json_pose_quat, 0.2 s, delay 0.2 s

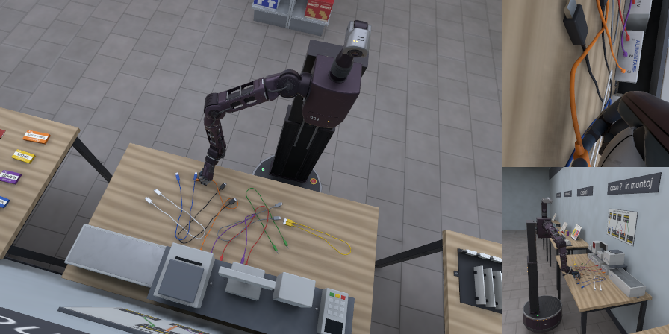R 336 -482 824, 36 -65 -67, 87 49 0, 3, tips 14 26 91, 16 46 93, 6 37 55, -8 34 50, -18 33 45. Base. Camera 858 -183 2210, -43 -4 -90, -22 97 6
{"arm": {"position": [0.336, -0.482, 0.824], "rotation": [0.349, 0.463, 0.788, -0.207], "gripper": 0.003, "thumb": [0.014, 0.026, 0.091], "index": [0.016, 0.046, 0.093], "middle": [0.006, 0.037, 0.055], "ring": [-0.008, 0.034, 0.050], "little": [-0.018, 0.033, 0.045]}, "base": [0.000, 0.000, 0.000]}

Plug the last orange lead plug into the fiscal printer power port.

{"arm": {"position": [0.343, -0.473, 0.923], "rotation": [0.382, 0.392, 0.817, -0.183], "gripper": 0.000, "thumb": [0.018, 0.049, 0.075], "index": [0.022, 0.022, 0.070], "middle": [0.006, 0.038, 0.053], "ring": [-0.008, 0.035, 0.048], "little": [-0.018, 0.035, 0.043]}}
